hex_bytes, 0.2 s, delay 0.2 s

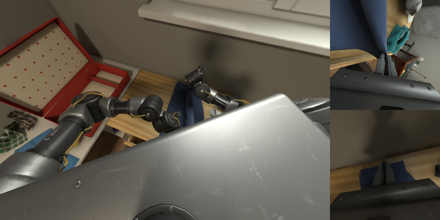R 198 624 525, 21 80 56, 93 1 -36, 8. L 128 569 98, 63 73 -24, 69 -68 -26, 6. Base. Head -20 64. Camera 866, 0 90 44, 100 0 0

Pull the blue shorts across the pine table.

79B85F88B7F579E818F6280779695981C7F77F7EE6800800800800800
